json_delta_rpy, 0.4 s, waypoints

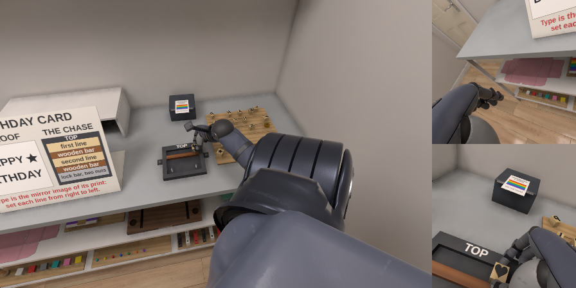R 429 -497 35, 30 24 -92, 63 -78 0, 11, tips 16 28 124, 15 64 125, 7 45 63, -10 42 56, -22 41 51. L 611 228 99, 0 0 -100, -100 0 0, 96, tips 15 12 123, 21 -106 124, 4 -106 125, -13 -107 122, -28 -104 102. Base. Head -60 48. Camera 89 -68 654, 33 -58 -75, -87 -50 0

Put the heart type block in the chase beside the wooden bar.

{"right": {"position": {"x": 0.3, "y": -0.3, "z": -1.0}, "rotation": {"roll": -0.1, "pitch": 0.0, "yaw": 0.0}, "grip": 0.17, "thumb": {"thumb_x": 0.1, "thumb_y": -2.8, "thumb_z": -0.1}, "index": {"index_x": -0.2, "index_y": 2.7, "index_z": 0.0}, "middle": {"middle_x": 0.0, "middle_y": 0.0, "middle_z": 0.6}, "ring": {"ring_x": -0.5, "ring_y": -0.5, "ring_z": 0.6}, "little": {"little_x": 0.4, "little_y": 0.0, "little_z": 0.0}}, "left": {"position": {"x": 0.2, "y": -0.3, "z": 0.0}}, "head": {"pan": 0.1, "tilt": 0.0}}
